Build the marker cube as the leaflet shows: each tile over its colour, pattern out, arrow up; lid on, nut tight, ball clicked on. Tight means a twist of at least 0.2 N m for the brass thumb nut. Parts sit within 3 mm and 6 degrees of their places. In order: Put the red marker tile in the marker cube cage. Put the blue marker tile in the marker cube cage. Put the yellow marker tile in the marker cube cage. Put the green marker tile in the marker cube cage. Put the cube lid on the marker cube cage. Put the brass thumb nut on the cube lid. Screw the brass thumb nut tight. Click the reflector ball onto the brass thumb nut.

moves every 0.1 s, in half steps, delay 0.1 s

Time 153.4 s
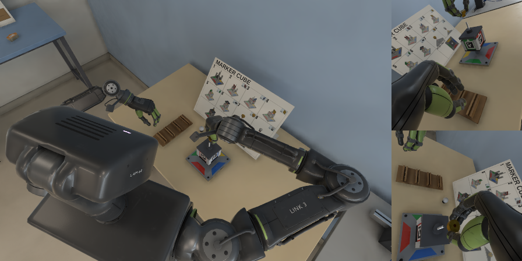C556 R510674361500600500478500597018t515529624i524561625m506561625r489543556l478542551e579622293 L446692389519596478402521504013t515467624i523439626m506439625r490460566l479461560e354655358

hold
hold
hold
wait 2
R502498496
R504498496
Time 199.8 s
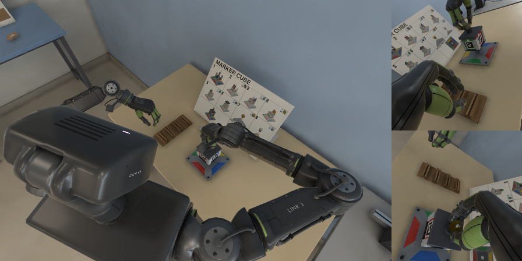C556 R508686361500600499452500588015t509531624i524558625m506564625r490541557l479540552e579627292 L446692389519596478402521504013t515467624i523439626m506439625r490460566l479461560e354655358

Rr500501499l500501499
hold
R502498500500508500500
R502498500500526500500t514531487i497487495r499502499
R502498500500540498500
R502498500500544498500t516532486m500484492
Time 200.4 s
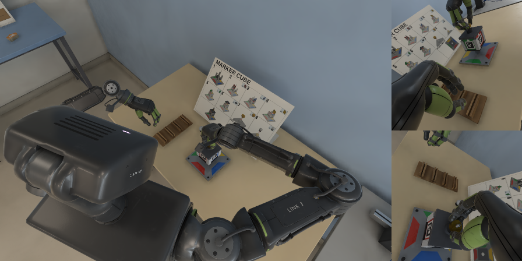C556 R508686360499600499462500592015t510531624i524558625m506564626r490543556l478542551e579628292 L446692389519596478402521504013t515467624i523439626m506439625r490460566l479461560e354655358

R504498502500538498500t510531487i497487495m500481491
Rt501525489i497488495m499480490
Rt493515493m499485494
R508498490500502500500i498488495
hold
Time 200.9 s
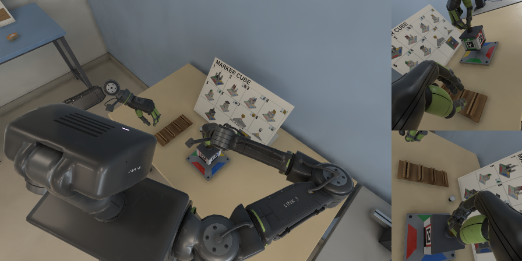C556 R507686362499600500481500598000t526550618i522556624m507559624r490543556l478542551e578630296 L446692390519596478402521504013t515467624i523439626m506439625r490460566l479461560e354655358

Rt493512494i498486494m498486493
Rt492506498i498488496m498488495
Rt491500501i499491498m499491497
R508496492t491497502i499493498m500493498
R508488492t491494503i500494498m500495498
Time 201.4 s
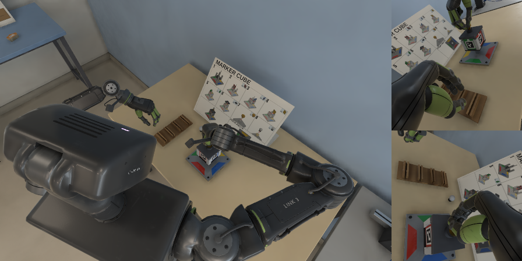C556 R507685362498600500482499598000t526550619i523557626m506560626r490543556l478542551e578630295 L446692389519596478402521504013t515467624i523439626m506439625r490460566l479461560e354655358

R506482492t490493503i500495498m500495498
R504478494t490493503i500496499m500495498
R502476496t491493503i499497499m500495498r500499501l500500501
R498478498500498500500t496497501r500499502l501499502
R496484500i500499500r500499503l501499502
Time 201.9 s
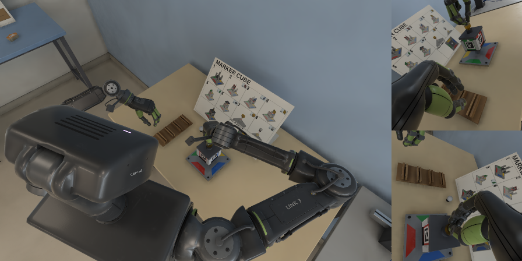C556 R507680361499600500482500598000t517541623i523554625m506557625r490542556l478542551e578628295 L446692389519596478402520504013t515467624i523439626m506439625r490460566l479461560e354655358

Rt499499500l501499502
Rt499500502i501497501m500497501r500498508l500498507
R500498496
Rt500502501i500497500m500496501
R502498498t500493500i499508500m500506500
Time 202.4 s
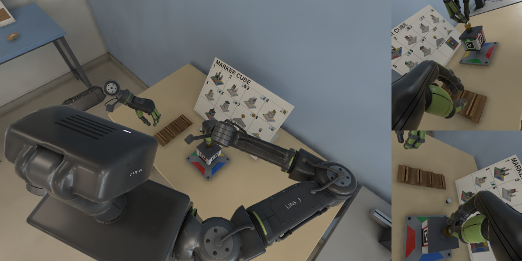C556 R507679361499600500481500598000t515540625i524552626m506554625r490540565l478539559e578627296 L446692389519596478402521504013t515467624i523439626m506439625r490460566l479461560e354655358

Rt500481499i500518500m500519499
Ri501519500m500516500
Ri500513499m500511500
hold
hold
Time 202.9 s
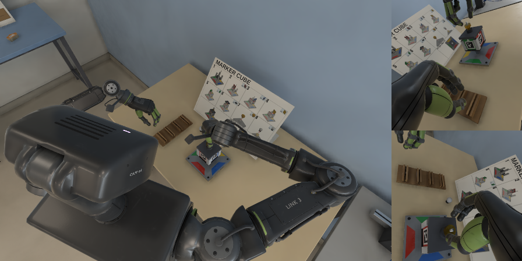C556 R507679362499600500481500598034t515522624i524571625m506571625r490540566l478539559e578627296 L446692389519596478402521504013t515467624i523439626m506439625r490460566l479461560e354655358

Ri500501500
hold
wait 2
R500498496500466500500
R498500496500432500500
R502498498500420502500e510480484
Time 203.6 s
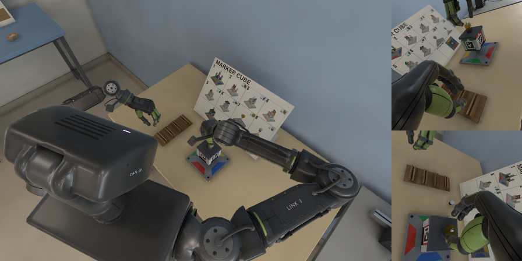C556 R507679361500600499465501594036t515521624i524572625m506572625r490540566l478539559e578626295 L446692389519596478402521504013t515467624i523439626m506439625r490460566l479461560e354655358

R502496500500422504500
R500494502502444504500
R498496500502474502500
hold
hold
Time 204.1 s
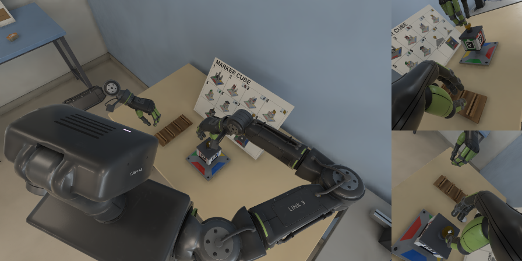C556 R507679362499600499425500567036t515521624i524572625m506572625r490540566l478539559e579624293 L446692389519596478402521504013t515467624i523439626m506439625r490460566l479461560e354655358

R502500496
R508504496502500500500
R512510494
R510524494
R504534496
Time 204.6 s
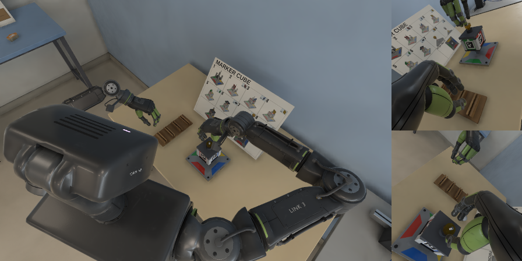C556 R508681361499600500425500567036t515521624i524572625m506572625r490540566l478539559e579625292 L446692389519596478402521504013t515467624i523439626m506439625r490460566l479461560e354655358

R500524498
hold
hold
R500498496500500498500
hold
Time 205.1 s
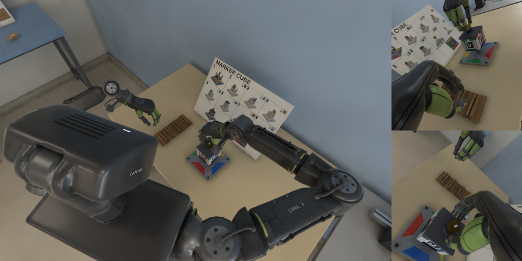C556 R508685361499600500425500567036t515521624i524572625m506572625r490540566l478539559e579627291 L446692389519596478402521504013t515467624i523439626m506439625r490460566l479461560e354655358

hold
Rt500504500i500496500m500495500
hold
Rt500504500i500496500m500495500
Rt500503500i500496500m500495500
Rt500503500i500496500m500495500
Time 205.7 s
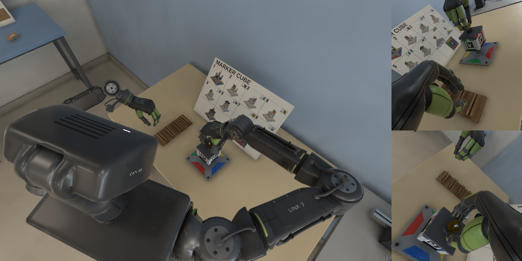C556 R508685361500600500425500567028t515525624i524568625m506567625r490540566l478539559e579627292 L446692389519596478402521504013t515467624i523439626m506439625r490460566l479461560e354655358

Rt500503500i500496500m500495500
Rt500503500i500496500m500500499
R500500498t500501500i500496500m500501499
Rt500498500i500496500
Rt499500500i499500500
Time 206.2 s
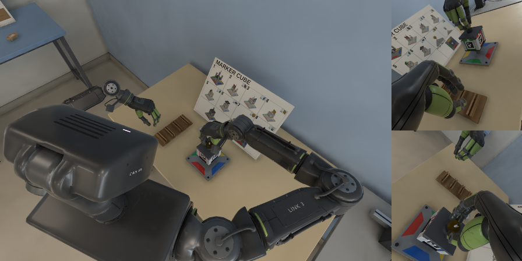C556 R508685361500600500425500567021t515528624i524562625m506565625r490540566l478539559e579627292 L446692389519596478402521504013t515467624i523439626m506439625r490460566l479461560e354655358

Rt501511497i499496498m500495498r500500499l501501499
Rt501519495i499492497m500492497r500500497l501501497
R500498498502504500500t501514496i499494498m500494498
R500496498502520500500t501516496i499493498m500493498r500500497l501500497e502494496
R500498498500538500500t502518494i498492497m500492497r500500497
R500498498500548500500t503520494i498491497m500490497l500500498
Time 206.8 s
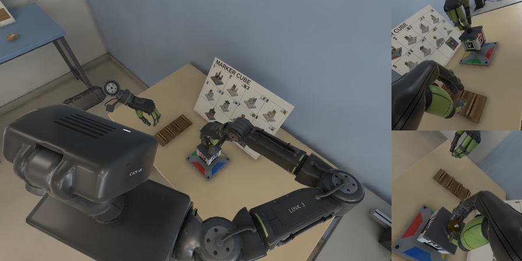C556 R508686361500600500432500574017t514530624i524561625m506564625r490540562l479540556e580627291 L446692389519596478402521504013t515467624i523439626m506439625r490460566l479461560e354654358

R500498500500550498500i498490497m499489496r500500497l500500498
R502498500500550498500t507523492i498489496m499487495l500501498
R502498500500550500500t509526490i498487496m499486494r500501497l500501498e492508516
R504498500500550500500t512529488i497486495m499485493l500501498
R504498500500548498500i497487495r500501498l500501498
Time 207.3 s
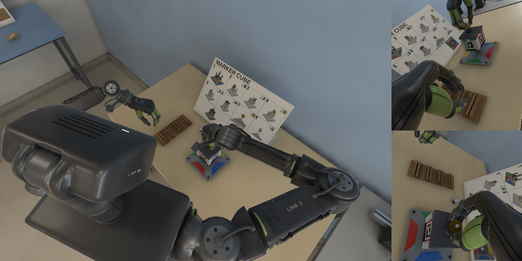C556 R508686361499600500471500596016t508531623i525559625m506564625r490540558l478541553e579629293 L446692389519596478402521504013t515467624i523439626m506439625r490460566l479461560e354654358

R504498500500536498500t514529489m499484493r500501499
R506498500500526498500t508528489l500501499
R508498500500520498500
R504498498500492500500i497491496m500483492r500502499
hold
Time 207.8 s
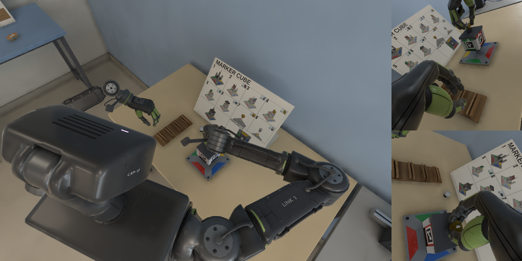C556 R507686361500600500495500600014t513531624i524556624m506565625r490542557l478542551e576631298 L446692389519596478402521504013t515467624i523439626m506439625r490460566l479461560e354655358

hold
R504498498
hold
R504498498500512500500
R504498498500528500500
R504498498500540498500t509528488
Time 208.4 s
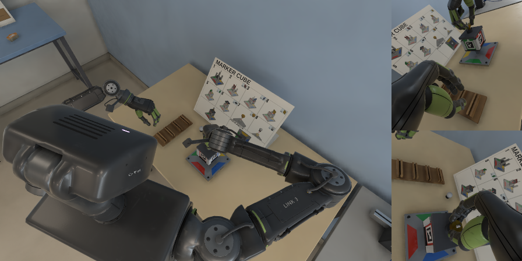C556 R507686361499600500492500600014t514532624i523557624m507565625r490543556l478542551e577631297 L446692389519596478402521504013t515467624i523439626m506439625r490460566l479461560e354655358

R506498498500546498500
R506498498500546498500t511528489m498481491e477504539
R510498496498546498500t502521491m498479490
R510500490498536498500t495511495i499492497m498484493
R510500486498520498500m498485494
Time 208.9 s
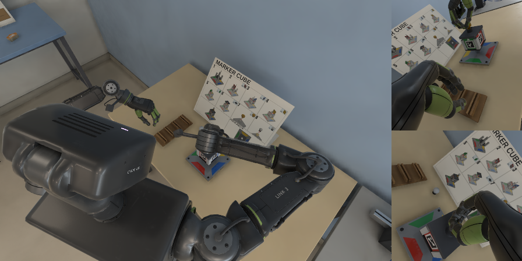C556 R507685362499600501530499595000t524550618i522555623m507562625r490543556l478542551e571633306 L446692390519596478402521504013t515467624i523439626m506439625r490460566l479461560e354655358

Ri499489496
R508500486t494511495m499484493
Ri498487495m500483493
Rt492505499i498490497m500487495
Rt491500501i499492498m499489496
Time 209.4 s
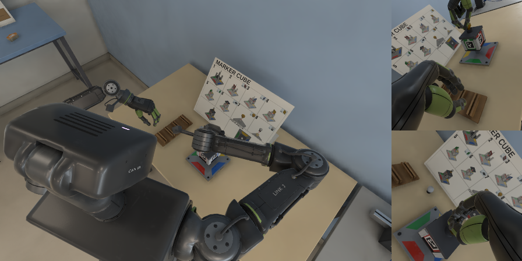C556 R507685362499600502539498592000t526550618i523557625m507562625r490543556l478542551e570634308 L446692389519596478402521504013t515467624i523439626m506439625r490460566l479461560e354655358

R504496488t491496502i499494498m499491497
R502488488t490493502i499495498m499492497
R502480490498500500500t490492503i499496499m500493498
R500476492t490492503i500497499m500494497
R498476494500500500500t491493503i500499500m500494498r500499501l501499501
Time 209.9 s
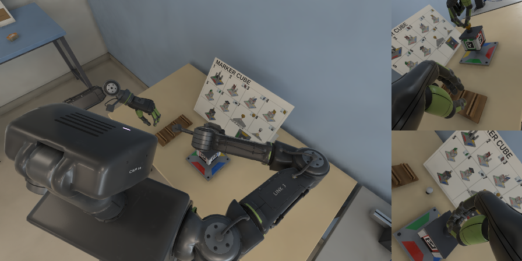C556 R507683362499600502539499592000t521543621i523555625m506561626r490543556l478542551e570633309 L446692389519596478402521504013t515467624i523439626m506439625r490460566l479461560e354655358

R494480496t497497501r500499502l501499502
R494486500t499498501r500499503l501499502
R498492502t499500502i500496501m500497501r500498509l500498508
Rl500498507
Rt499503501m500496501
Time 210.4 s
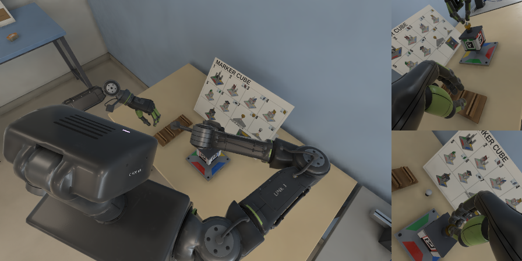C556 R506679362499600502539499592002t515538624i524554626m506555625r490540563l479539557e569631310 L446692389519596478402521504013t515467624i523439626m506439625r490460566l479461560e354655358

Rt500502500i500500499m500501500
Rt500486500i500516500m500514500
Rt500481500i501521500m500519500
Ri500517500
hold
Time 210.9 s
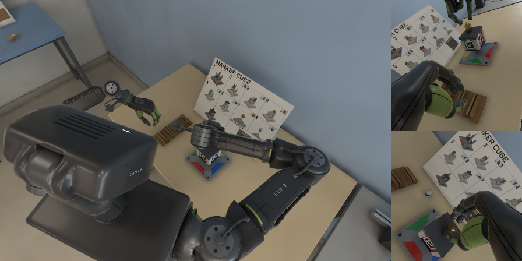C556 R506679362499600502539499592028t515526625i524568626m506569625r490540566l478539559e569631310 L446692389519596478402521504013t515467624i523439626m506439625r490460566l479461560e354655358

hold
hold
hold
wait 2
R502498498500492500500
R502498498500484500500
